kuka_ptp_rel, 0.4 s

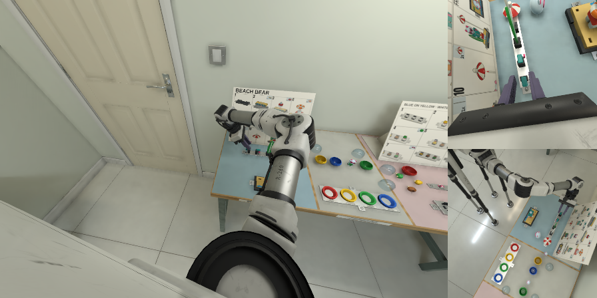R joints 14 100 -115 79 -98 99 143, 815 83 859, 9 -61 -79, -99 -16 1, 27. Torso joints 633. Base. Head 19 47. Camera 245 26 1424, 65 22 -73, 32 -95 0

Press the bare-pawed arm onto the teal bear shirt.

PTP_REL {A1 0.17, A2 -0.75, A3 -0.64, A4 0.00, A5 -0.74, A6 -0.84, A7 0.07}
